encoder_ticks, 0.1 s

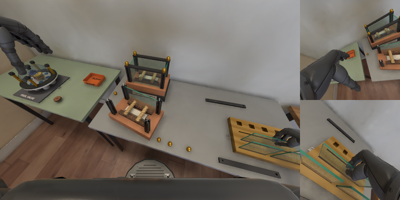R joints 100 120 -120 96 93 -33 -17, 227 -643 106, 0 0 -100, 98 -19 0, 0, tips 16 37 124, 21 53 126, 5 52 125, -13 50 122, -28 49 109. L joints 87 73 -38 115 85 -106 37, 369 357 474, 0 0 -100, -100 0 0, 96, tips 15 12 123, 21 -106 124, 4 -106 125, -13 -107 122, -28 -104 102. Torso joints 364. Base. Head 0 51. Camera 66 -1 649, 62 0 -78, 0 -100 0
3183,3411,686,3141,3109,1670,1854,0,16,37,124,21,53,126,5,52,125,-13,50,122,-28,49,109,3038,2874,1615,3362,3020,837,2470,96,15,12,123,21,-106,124,4,-106,125,-13,-107,122,-28,-104,102,364,0,0,2048,2047,2633

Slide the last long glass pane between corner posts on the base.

3181,3408,687,3144,3103,1673,1864,0,17,57,116,20,40,121,4,47,122,-12,45,121,-27,50,109,3038,2874,1615,3362,3020,838,2470,96,15,12,123,21,-106,124,4,-106,125,-13,-107,122,-28,-104,102,364,0,0,2048,2048,2633
